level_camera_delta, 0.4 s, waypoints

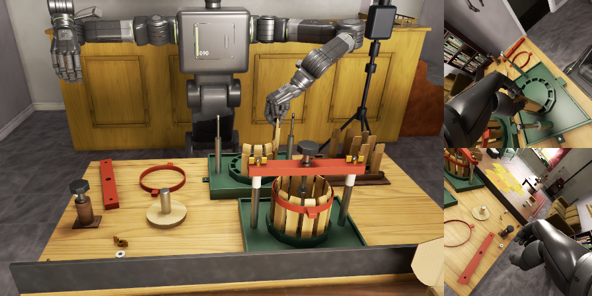R -438 297 1031, 0 100 0, 32 0 -95, 30, tips 15 24 124, 21 69 125, 4 69 125, -12 70 122, -28 72 109. L 183 457 1067, -1 100 0, 100 1 9, 4, tips 15 -36 124, 23 -55 125, 7 -54 125, -10 -42 56, -22 -42 51. Base. Camera 674, 0 46 89, 100 0 0

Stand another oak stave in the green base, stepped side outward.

R501500500500500500501t500500500i500500500m500500500l500500500 L498531497499500500496t501484495i498507497m499507497r500500500l500500501 B500500500
